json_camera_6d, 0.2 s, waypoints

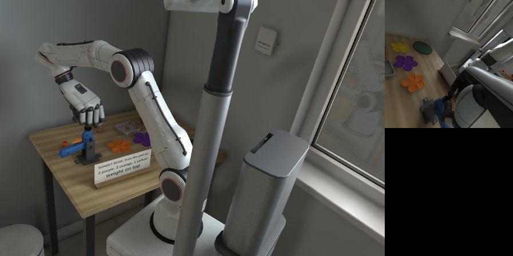R -411 -7 1268, -16 85 51, 93 30 -21, 4, tips 24 48 154, 25 85 157, 9 62 105, -14 57 94, -31 56 84. Base. Camera 859, 16 -85 -50
{"arm": {"position": [-0.411, -0.007, 1.268], "rotation": [0.325, -0.442, 0.836, 0.933, 0.296, -0.205], "gripper": 0.004, "thumb": [0.024, 0.048, 0.154], "index": [0.025, 0.085, 0.157], "middle": [0.009, 0.062, 0.105], "ring": [-0.014, 0.057, 0.094], "little": [-0.031, 0.056, 0.084]}, "base": [0.000, 0.000, 0.000]}

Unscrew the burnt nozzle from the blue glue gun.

{"arm": {"position": [-0.411, -0.003, 1.269], "rotation": [0.325, -0.442, 0.836, 0.933, 0.297, -0.206], "gripper": 0.004, "thumb": [0.024, 0.047, 0.154], "index": [0.025, 0.083, 0.156], "middle": [0.008, 0.062, 0.105], "ring": [-0.014, 0.056, 0.094], "little": [-0.030, 0.056, 0.083]}, "base": [0.000, 0.000, 0.000]}
